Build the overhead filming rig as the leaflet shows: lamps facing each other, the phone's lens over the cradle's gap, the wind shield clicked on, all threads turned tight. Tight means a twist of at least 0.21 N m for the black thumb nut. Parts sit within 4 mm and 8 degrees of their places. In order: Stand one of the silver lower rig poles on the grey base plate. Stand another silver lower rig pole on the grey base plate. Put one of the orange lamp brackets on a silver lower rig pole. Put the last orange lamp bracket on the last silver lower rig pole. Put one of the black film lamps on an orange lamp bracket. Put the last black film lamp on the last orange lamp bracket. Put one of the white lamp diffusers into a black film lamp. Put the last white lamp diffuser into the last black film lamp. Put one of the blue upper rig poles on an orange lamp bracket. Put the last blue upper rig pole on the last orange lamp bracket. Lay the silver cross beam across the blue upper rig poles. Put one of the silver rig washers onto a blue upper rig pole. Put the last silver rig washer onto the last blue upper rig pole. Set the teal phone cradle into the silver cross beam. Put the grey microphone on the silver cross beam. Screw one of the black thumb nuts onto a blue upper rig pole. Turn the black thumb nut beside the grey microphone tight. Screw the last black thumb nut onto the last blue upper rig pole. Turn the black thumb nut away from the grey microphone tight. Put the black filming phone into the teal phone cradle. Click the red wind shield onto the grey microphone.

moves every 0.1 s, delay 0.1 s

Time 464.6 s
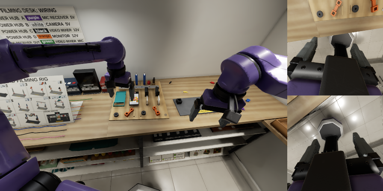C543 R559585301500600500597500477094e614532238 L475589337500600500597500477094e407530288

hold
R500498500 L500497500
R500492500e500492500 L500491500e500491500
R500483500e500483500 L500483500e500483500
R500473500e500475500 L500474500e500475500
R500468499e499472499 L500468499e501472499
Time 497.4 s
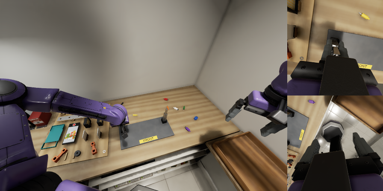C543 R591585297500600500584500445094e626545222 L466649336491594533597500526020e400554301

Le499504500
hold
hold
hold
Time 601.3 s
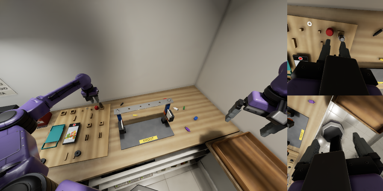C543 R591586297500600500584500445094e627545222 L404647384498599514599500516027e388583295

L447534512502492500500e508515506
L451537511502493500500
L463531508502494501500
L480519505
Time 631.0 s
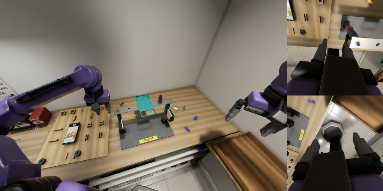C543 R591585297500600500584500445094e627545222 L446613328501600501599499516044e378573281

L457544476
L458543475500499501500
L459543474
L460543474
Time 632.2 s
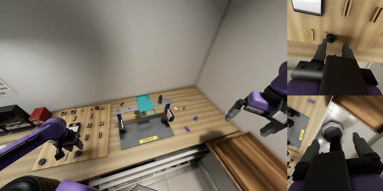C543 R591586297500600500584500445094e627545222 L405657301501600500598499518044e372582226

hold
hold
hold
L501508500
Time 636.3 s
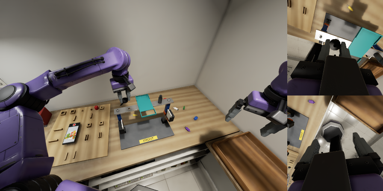C543 R591586297500600500584500445094e627545222 L481598344499600499590501543029e408560308

L561490520501494499500e558490521
L562490519501494499500e560490516
L562491518501494499500e563491512
L563491517501495499500e566493507
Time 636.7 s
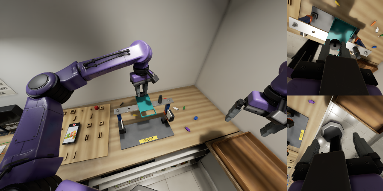C543 R591586297500600500584500445094e626545222 L503594351499600499587501549029e430556314

L563493516501495499500e569495502
L563497515501495499500e572499497
L561502514501495500500e573504491
L552513511501496500500e562510489
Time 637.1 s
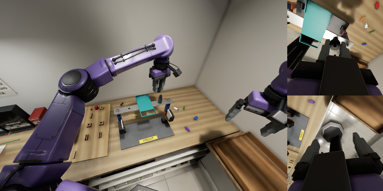C543 R591585297500600500584500445094e626545222 L525592356499600499584501554029e455554314

L539523507501497499500e546514493
L522530505e520516498
L508531503501499499500e503515503
L500522502
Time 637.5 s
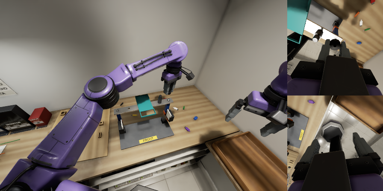C543 R591586297500600500584500445094e626545222 L536601357500600499582500557029e466559312

L498512501
hold
hold
hold
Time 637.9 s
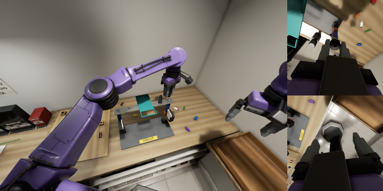C543 R591585297500600500583500445094e626545222 L536604358500600500582500557029e466561313

L504501494
L507502489
L507502489
L504502493
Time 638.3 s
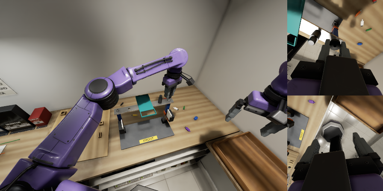C543 R591585297500600500583500445094e627545222 L538604355500600500582500557029e466560312

L502503497
L500505500
L499505501
L499505501
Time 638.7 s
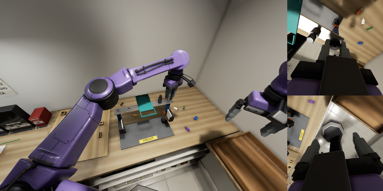C543 R591585297500600500584500445094e626545222 L538606354500600500582500557029e466561313

L500505500
L500506499
hold
hold
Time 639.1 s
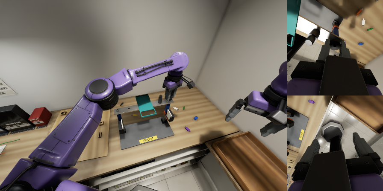C543 R591585297500600500584500445094e626545222 L538608354500600500582500557029e465561313

L500500500
hold
hold
L500500500500523500500e499507501
L500500500500546500500
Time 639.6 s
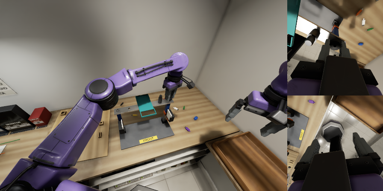C543 R591585297500600500584500445094e626545222 L538608354500600500583500556029e466562313

L500500500500563500500e502516503
L500500500500568500500
L500500499500568500500
L500500499500568500500e502514501
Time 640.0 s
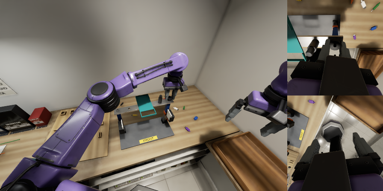C543 R591586297500600500584500445094e626545222 L538608354500600500599500486029e466567314

L500500499500568500500
L500500500500569500500e503515500
L500500500500569500500
L500500500500568500500e504515499
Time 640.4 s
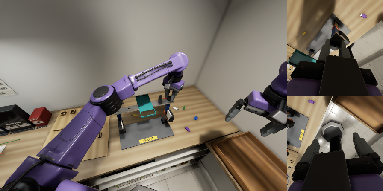C543 R591586297500600500583500445094e626545222 L538608354500600500556500417029e467571314

L500500499500568500500
L500500499500568500500e505514499
L500500499500569500500
L500500499500569500500
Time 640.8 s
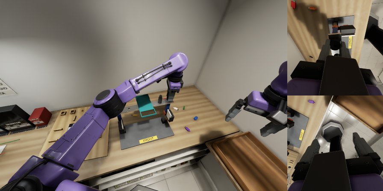C543 R591586297500600500584500445094e626545222 L538608354500600500477500403029e469576314

L500500499500568500500e501501500
L500500500500568500500
L500500500499568500500
L500500500499569500500e499501500
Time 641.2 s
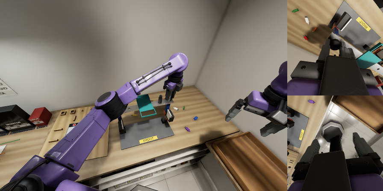C543 R591586297500600500584500445094e627545222 L538608354500600500412500452029e469577314

L500500499500569500500
L499500499499568500500e498499502
Re499500500 L499500500499568500500e498498501
L499500500499568500500
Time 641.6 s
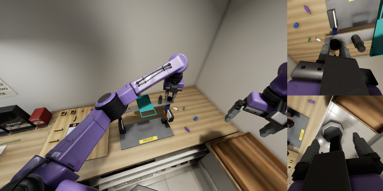C543 R591586297500600500584500445094e627545222 L538609354500600500405500532029e469578314

L500500500499568500500e500499500
L500500500499565500500
L500500500499546500500
hold
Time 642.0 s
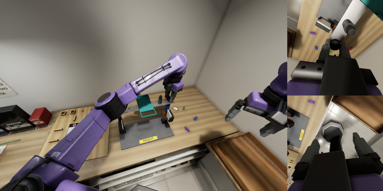C543 R591586297500600500584500445094e627545222 L538609354500600500458500591029e469578314

hold
hold
hold
L500500499500501500511
